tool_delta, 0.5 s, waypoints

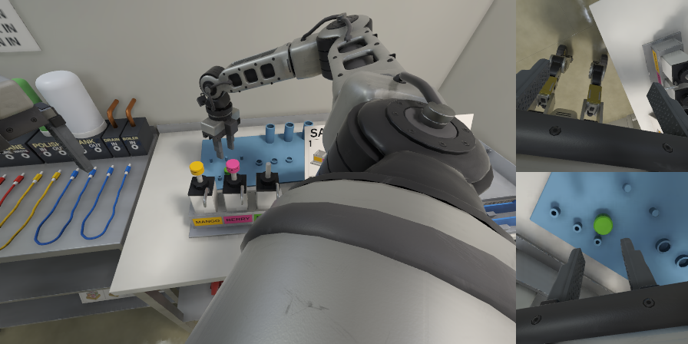R -101 425 510, 0 100 -1, 54 0 84, 42. L -272 202 162, 0 100 0, 49 0 87, 110. Base. Head -61 46. Camera 536, 0 72 70, 100 0 0

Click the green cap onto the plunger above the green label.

R502502588500501499500 B500500500
